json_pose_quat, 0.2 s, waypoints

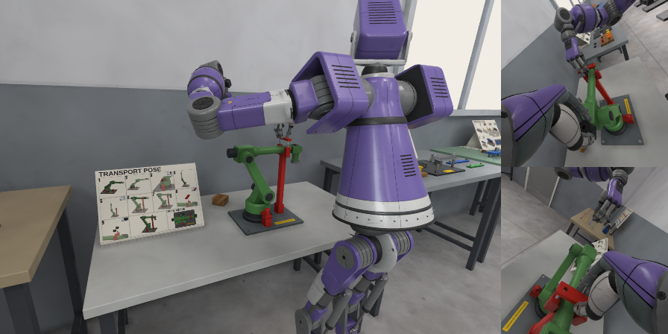R 475 4 410, 0 5 -100, 3 100 5, 17, tips 14 23 124, 23 55 126, 6 56 126, -10 43 56. L 417 286 471, -1 3 -100, -42 91 3, 20, tips 15 -28 124, 24 -61 125, 6 -64 125, -10 -43 56. Base. Camera -552 679 614, 86 -43 -29, -43 -90 4
{"right": {"position": [0.475, 0.004, 0.410], "rotation": [0.001, -0.015, -1.000, -0.025], "gripper": 0.017, "thumb": [0.014, 0.023, 0.124], "index": [0.023, 0.055, 0.126], "middle": [0.006, 0.056, 0.126], "ring": [-0.010, 0.043, 0.056]}, "left": {"position": [0.417, 0.286, 0.471], "rotation": [0.004, 0.215, -0.976, -0.016], "gripper": 0.020, "thumb": [0.015, -0.028, 0.124], "index": [0.024, -0.061, 0.125], "middle": [0.006, -0.064, 0.125], "ring": [-0.010, -0.043, 0.056]}, "base": [0.000, 0.000, 0.000]}

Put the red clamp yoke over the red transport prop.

{"right": {"position": [0.474, 0.004, 0.405], "rotation": [0.021, -0.003, -1.000, -0.020], "gripper": 0.002, "thumb": [0.015, 0.042, 0.120], "index": [0.021, 0.045, 0.122], "middle": [0.005, 0.047, 0.122], "ring": [-0.010, 0.042, 0.056]}, "left": {"gripper": 0.005, "thumb": [0.015, -0.040, 0.121], "index": [0.023, -0.057, 0.124], "middle": [0.006, -0.057, 0.122]}}
